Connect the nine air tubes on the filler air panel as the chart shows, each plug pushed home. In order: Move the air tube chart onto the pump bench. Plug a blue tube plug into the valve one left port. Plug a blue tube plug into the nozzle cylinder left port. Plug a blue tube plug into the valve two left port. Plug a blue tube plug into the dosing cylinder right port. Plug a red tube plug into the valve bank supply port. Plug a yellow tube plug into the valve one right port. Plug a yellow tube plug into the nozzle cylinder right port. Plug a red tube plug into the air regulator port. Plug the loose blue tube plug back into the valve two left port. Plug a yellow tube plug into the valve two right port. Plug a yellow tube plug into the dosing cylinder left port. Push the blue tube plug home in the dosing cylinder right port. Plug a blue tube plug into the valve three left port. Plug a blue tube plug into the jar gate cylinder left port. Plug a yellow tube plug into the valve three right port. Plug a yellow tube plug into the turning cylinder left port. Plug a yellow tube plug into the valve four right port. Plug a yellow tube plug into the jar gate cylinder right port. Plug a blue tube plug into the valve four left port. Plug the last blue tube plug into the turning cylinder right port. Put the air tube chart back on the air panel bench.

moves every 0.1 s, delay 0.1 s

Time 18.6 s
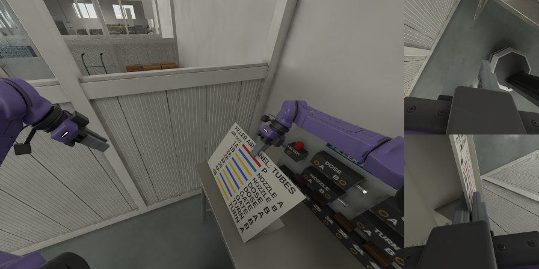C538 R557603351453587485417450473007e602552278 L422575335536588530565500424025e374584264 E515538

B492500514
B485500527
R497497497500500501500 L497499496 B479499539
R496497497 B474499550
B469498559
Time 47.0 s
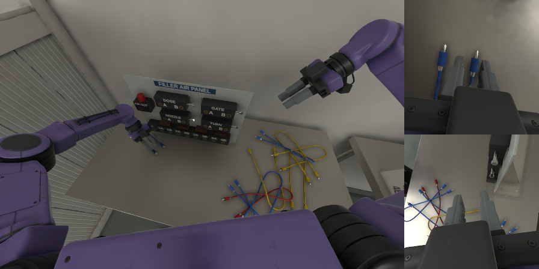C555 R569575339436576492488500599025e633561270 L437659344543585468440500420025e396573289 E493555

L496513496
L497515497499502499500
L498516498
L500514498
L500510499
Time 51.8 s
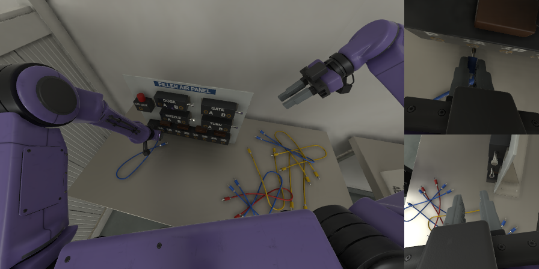C555 R569575339436576492488500599025e633561270 L444655360512585551598500478013e437533294 E493555

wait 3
L499498501501500500500
L498496502502500500500
L498495504
L500497507
L501498509
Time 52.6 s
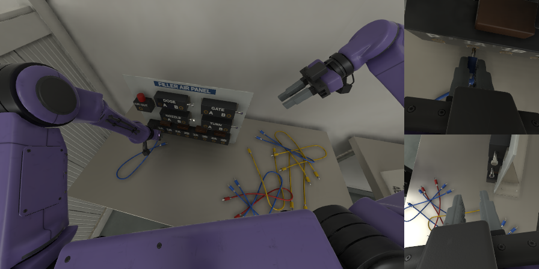C555 R569575339436576492488500599025e633561270 L444654361512584552598500478013e437533294 E493555

L502500510
L503500512
L504500514
L504500515
L504500518
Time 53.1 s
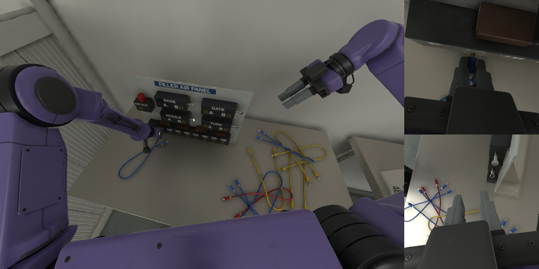C555 R569575339436576492488500599025e633561270 L444654364511585552597500478013e436534295 E493555

L504500518
L504500518
R501502504 L504500515
L504501514
L503501509
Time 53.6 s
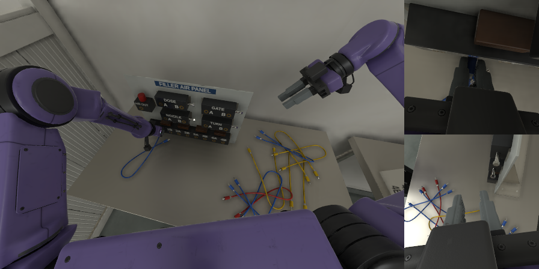C555 R569574339436576492488500599025e633561271 L445653366511586550598500478013e434535296 E493555

L502501504
L501501503
L501501502
hold
hold
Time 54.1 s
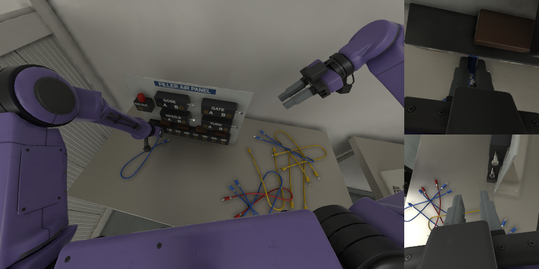C555 R569575339436576492488500599025e633561270 L445653365511585552598501478013e436534295 E493555

L502501503501500499500
hold
L500500501500500500500
hold
hold
hold
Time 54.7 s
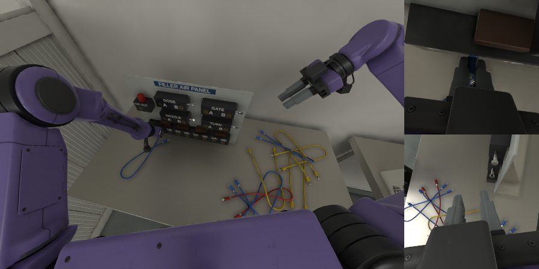C555 R569575339436576492488500599025e633561270 L445653365511585552598500478013e436534294 E493555

L500500500
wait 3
L500500500500500500512
hold
hold
L499495496
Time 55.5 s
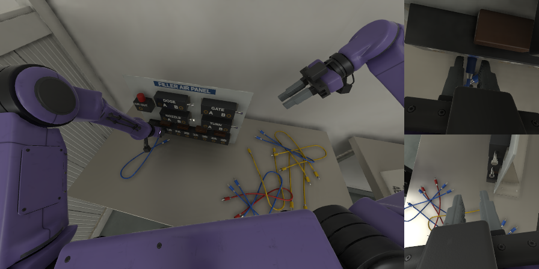C555 R569575339436576492488500599025e633561270 L444653365511585552598501478025e436534294 E493555

L498487489501500499500
L495476478
L492468466
L486466457499504500500
L478471452498510501500
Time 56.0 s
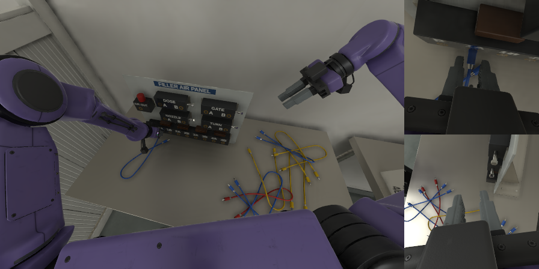C555 R569575339436576492488501599025e633561270 L443648360512584553598500478025e436528290 E493555

L473482458496518501500
L470496469495524501500
L468506480494528502500
L464514486494531503500e377567453
L459520488494534504500e395582453
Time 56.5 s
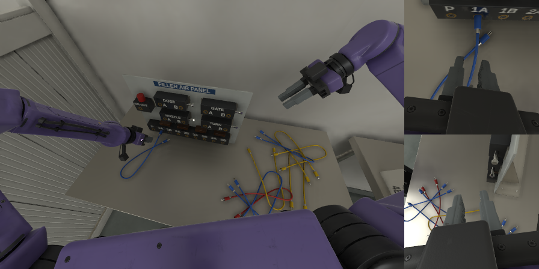C555 R569575339436576492488500599025e632561270 L435641346521587545591500458025e408524277 E493555

L461530489495531504500
L468541490496526503500
L477543492497518502500
L486539495498511502500
L492526498
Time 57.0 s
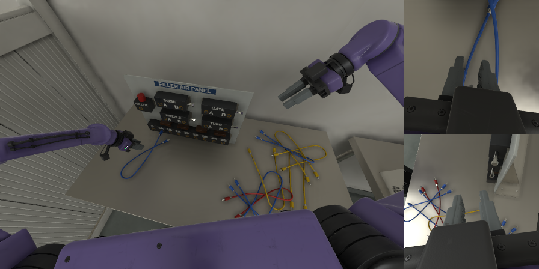C555 R569575339436576492488500599025e633561270 L422653342531590530569500428025e381550265 E493555

hold
hold
L500502499
hold
hold
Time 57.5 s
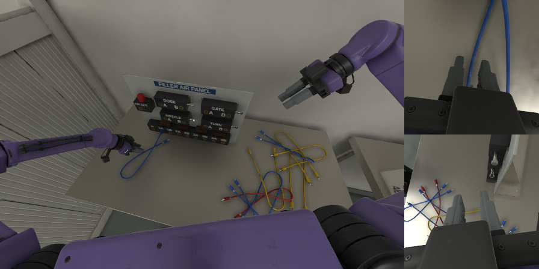C555 R569575339436576492488500599025e633561270 L420659341532591527566500425025e380554267 E493555

L501505500500501500495
L501510499
L501515499
L501518499500500499500
L501518500
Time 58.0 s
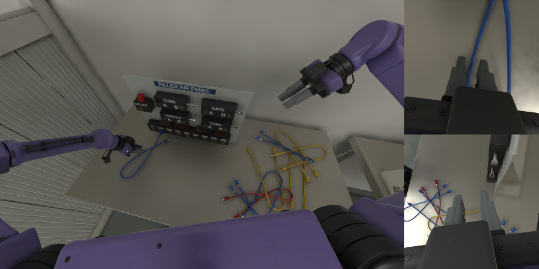C555 R569575339436576492488500599025e633561270 L421662341532591527565500424020e380556268 E493555

L500517500
hold
hold
hold
L500502499500500500480
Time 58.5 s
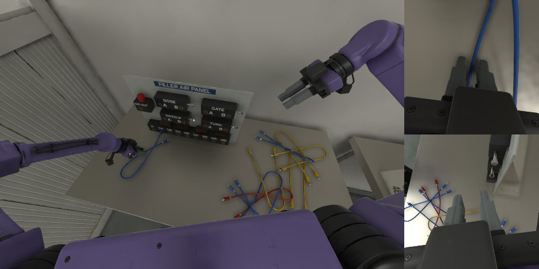C555 R569575339436576492488500599025e633561270 L421667341533591527565499424020e381559270 E493555

hold
hold
hold
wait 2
L505501503
L510500507
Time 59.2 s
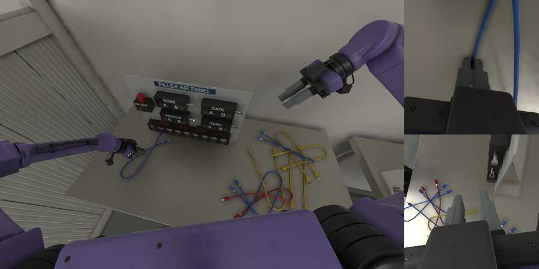C555 R569575339436576492488500599025e633561270 L421667341532590528565500424005e381559270 E493555

L518498514500500500500
L524498519
L523499520
L519501516
L512501510
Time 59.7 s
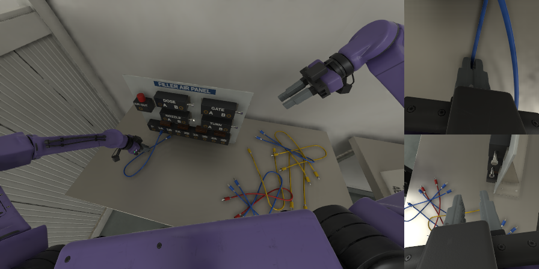C555 R569575339436576492488501599025e633561270 L427667346532591527565500424005e385558275 E493555

R499499499
hold
hold
hold
hold
L500500500500500500540
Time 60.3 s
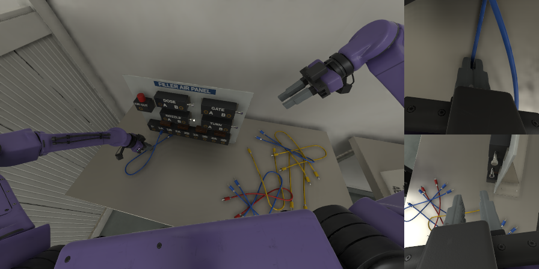C555 R569575339436576492488500599025e633561270 L429667348532591528565500424005e387558278 E493555

L500500500500500500540
L499500500500500500533
hold
hold
L500500500
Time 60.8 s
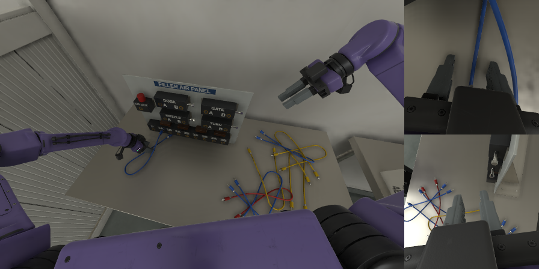C555 R569575339436576492488500599025e633561270 L429667348532591528565500424049e387558278 E493555

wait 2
L500492500
L500483500
L500471500e494486488
L500463500
L500463500
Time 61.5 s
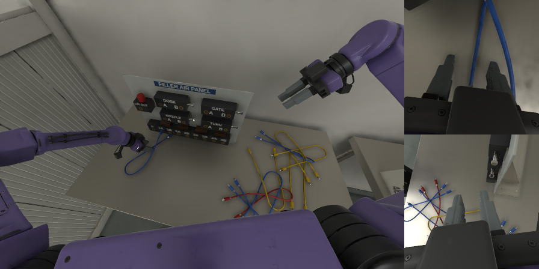C555 R569575339436576492488501599025e633561270 L429663348532590528565500424050e387556277 E493555

L500468500
L500479500
hold
L500495500
hold
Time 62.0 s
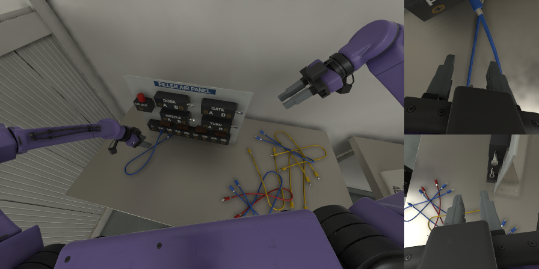C555 R569575339436576492488500599025e633561270 L429652348532591528565500424050e385551272 E493555

hold
hold
L497497497497499503475
L494494494493499508500
L489489489488497514500
L485488485484496519500
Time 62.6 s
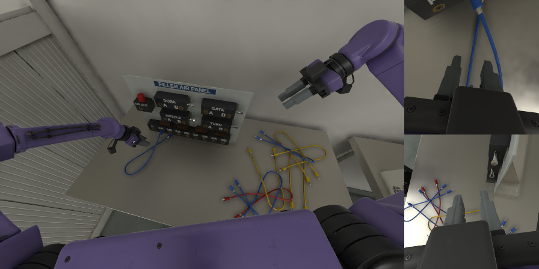C555 R569575339436576492488500599025e633561270 L429651347530592526566500425025e386549273 E493555

L484504485484496518500
L487524488487497515500
L490536492491498510500
L494536496494499506500
L496524498497499503500
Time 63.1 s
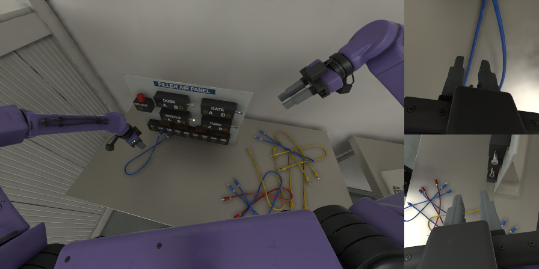C555 R569575339436576492488500599025e632561270 L424654343510599510569500427025e396542281 E493555

hold
L500504499
hold
hold
hold
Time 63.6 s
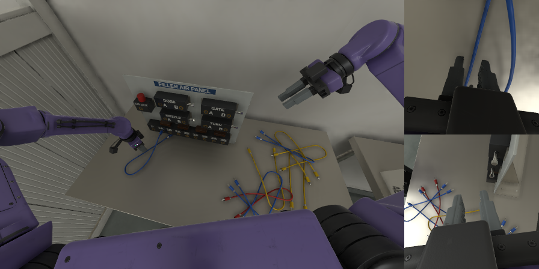C555 R569575339436576492488500599025e633561270 L423660342508599507569500428025e398545284 E493555

L500506499500500500495
L501511499
L501516498
L501518499e501512506
L500518500e501512506
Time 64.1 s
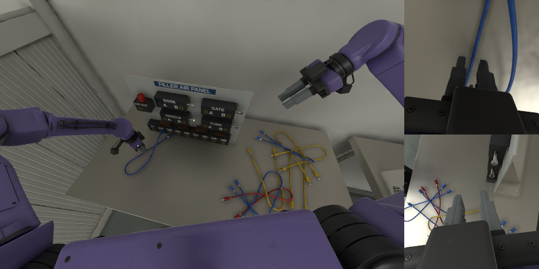C555 R569575339436576492488500599025e633561270 L423663342508599507569500428020e399546285 E493555

L500516500e501511505
L500511500e501508504
hold
hold
L500502500500500500480
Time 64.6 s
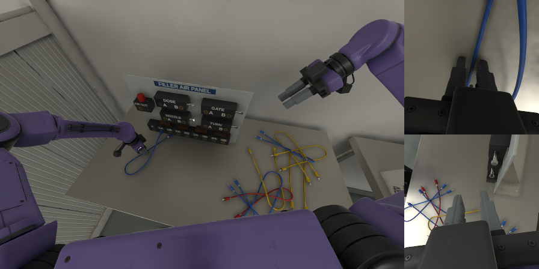C555 R569575339436576492488500599025e633561270 L423668342508599507569500428020e399550287 E493555

hold
hold
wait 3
L493501496
L486501492
L476500486
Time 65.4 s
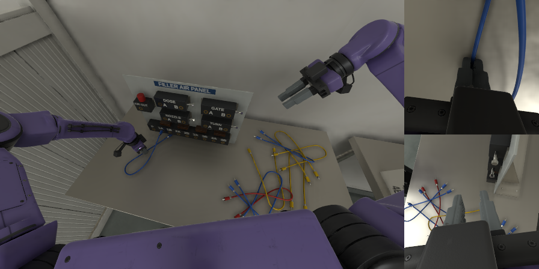C555 R569575339436576492488500599025e633561270 L423668342508599507569500428005e399550287 E493555

L467499482
L461498480
L459498481
L458498484
L457500487e476506475
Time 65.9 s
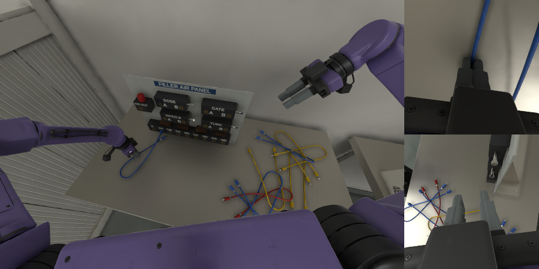C555 R569575339436576492488500599025e633561270 L412668336508599507570500428005e392549280 E493555

L456500490e477509476
L457502492e479511477
L462502494e483510481
L469502496
L480501498500500501500
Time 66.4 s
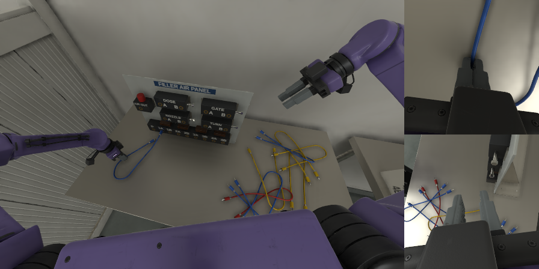C555 R569575339436576492488500599025e633561270 L397668332508599507569500428005e384551271 E493555

hold
hold
hold
hold
L500500500500500500540
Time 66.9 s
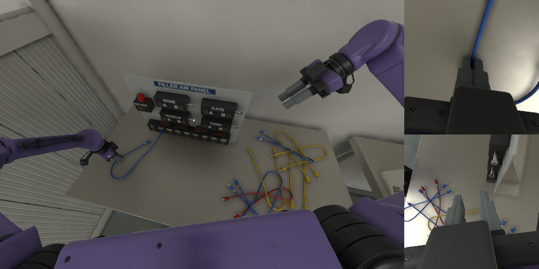C555 R569575339436576492488500599025e633561270 L391668331507599507569500428005e382553269 E493555

L500500500500500500540
L500500500500500500540
L500500499500500500512
hold
hold
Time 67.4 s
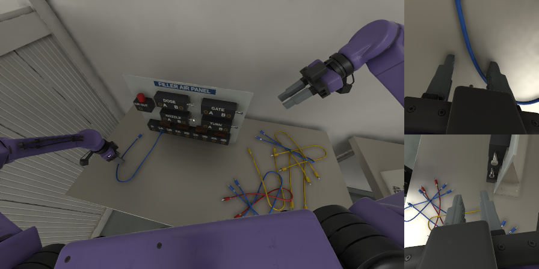C555 R569575339436576492488500599025e633561270 L391668331507599507569500428050e382553269 E493555

L500500500
hold
hold
hold
L500492500
L500483500
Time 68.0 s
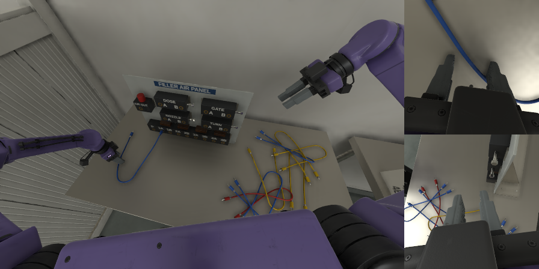C555 R569575339436576492488500599025e633561270 L391668331507599507570500428050e382553269 E493555

L500471500
L500463500
L500462500
L500468500
L500479500
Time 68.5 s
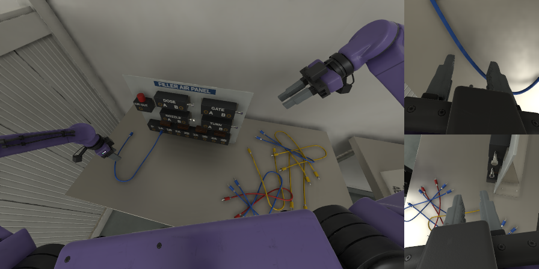C555 R569575339436576492488500599025e633561270 L391657331507599508570501428050e382547265 E493555

L500489500
hold
hold
hold
L501498506501496498475e498504499
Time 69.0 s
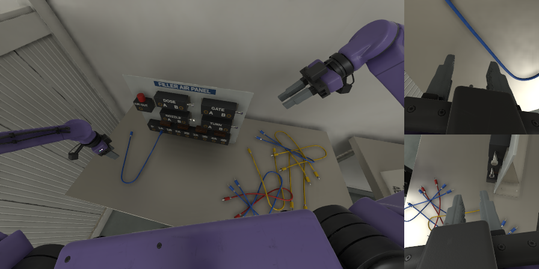C555 R569575339436576492488500599025e633561270 L391653331507599507570500428050e382545263 E493555

L503497513503492497500
L505495524506484495500
L506493535509478493500
L508491544512472492500
L508489551514468491500
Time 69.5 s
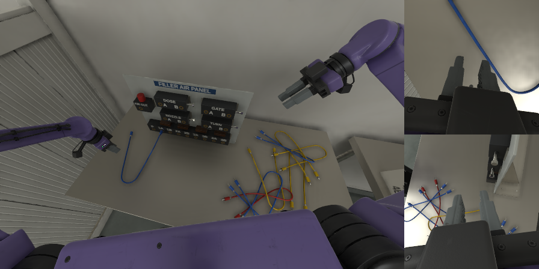C555 R569575339436576492488500599025e633561270 L393651338511598515580500440025e382545264 E493555

L509488555516465492500
L508488558517464493500
L507492557518463495500
L506498556518464497500
L505513549516469498500
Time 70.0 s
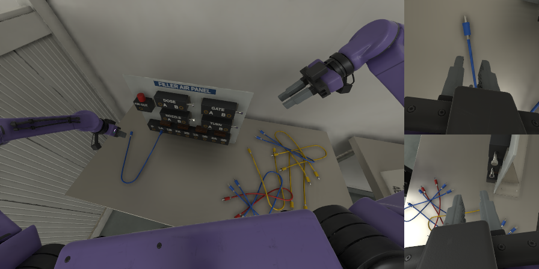C555 R569575339436576492488500599025e633561270 L396648359507592538598500481025e388543273 E493555

L503526540514475499500
L503532528510482500500
L502530518507488500500
L501521510
hold
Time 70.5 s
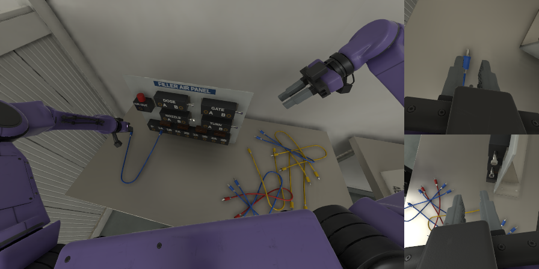C555 R569575339436576492488500599025e633561270 L397657371495586551600500510025e405545289 E493555

hold
hold
hold
hold
L497504498501501500500
L495509497502502501500
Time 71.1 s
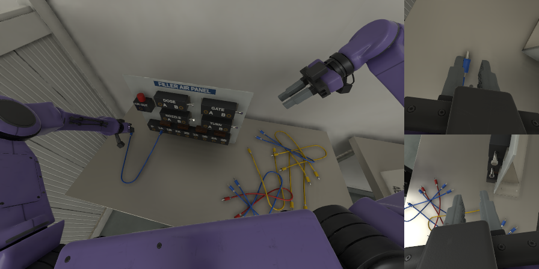C555 R569575339436576492488500599025e633561270 L397659372494585552599500511025e408547291 E493555

L493514496503503500500
L494516497
L495516498502502500500
L498515499
L500511499
